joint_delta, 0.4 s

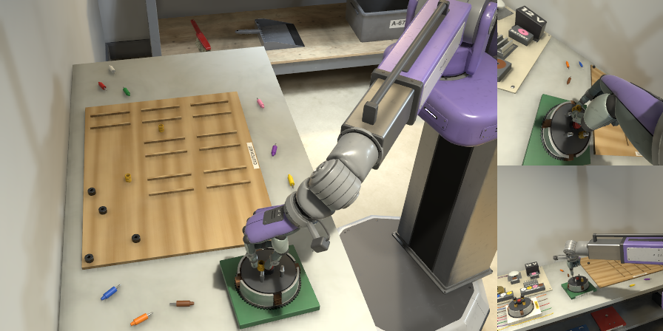R joints -33 87 133 -35 -74 73, 663 290 970, 0 0 -100, 84 -55 0, 0, tips 15 39 122, 16 63 122, 7 32 70, -8 29 65, -16 31 56. Torso joints 705. Base. Camera 997 916 1847, -32 -67 -67, -90 43 0

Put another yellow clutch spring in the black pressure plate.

R497492499498505507501t501509496i501491498m500500500r500500499l501500502 B500500500
